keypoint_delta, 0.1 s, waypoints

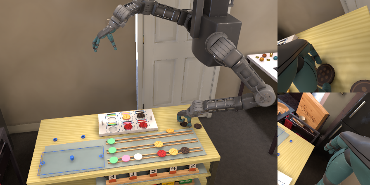R -198 607 1420, 0 100 0, -99 0 -16, 96, tips 15 -12 123, 21 106 124, 4 106 125, -13 107 122. L 286 1091 1323, 0 100 -1, 63 -1 -78, 31, tips 16 -15 109, 16 -79 110, 6 -43 74, -10 -40 66. Base. Camera 1095, 0 54 84, 100 1 0

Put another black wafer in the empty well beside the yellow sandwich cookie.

R500500500 L500505500496501503503501496t500496498i500504498m500500500r500500500 B500500500
